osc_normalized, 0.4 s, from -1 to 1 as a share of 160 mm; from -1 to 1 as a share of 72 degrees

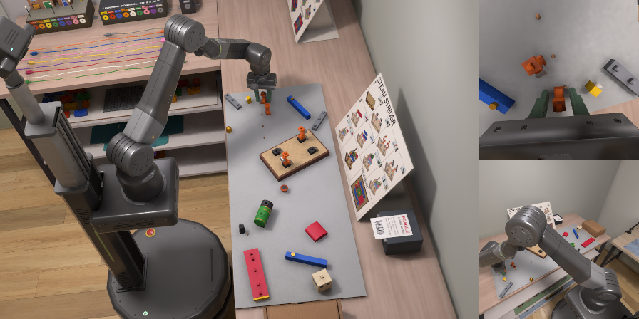R 519 395 32, -1 -1 -100, -96 27 0, 37. Base. Camera 524 -1143 1548, -6 63 -77, 99 -5 -12

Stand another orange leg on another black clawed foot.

[0.003, -0.003, -0.017, -0.002, 0.002, 0.000, 0.96, 0.000, 0.000, 0.000]
